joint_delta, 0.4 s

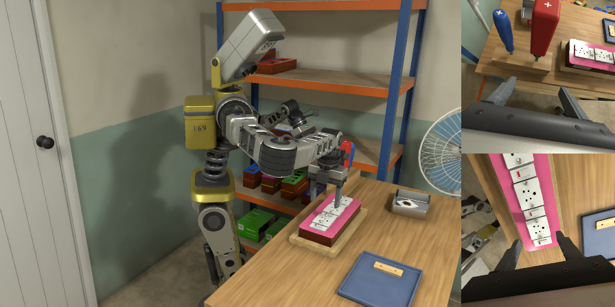R joints 89 79 -96 129 -95 85 1, 324 -305 138, 0 0 -100, 75 -66 0, 70. L joints 35 37 -43 134 -136 87 24, 397 70 164, 46 -42 -79, -68 -74 0, 86. Torso joints 474. Base. Camera -46 -1368 715, 6 93 -36, 100 -7 -1

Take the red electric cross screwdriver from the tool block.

R576339507448574542807500 B500500500
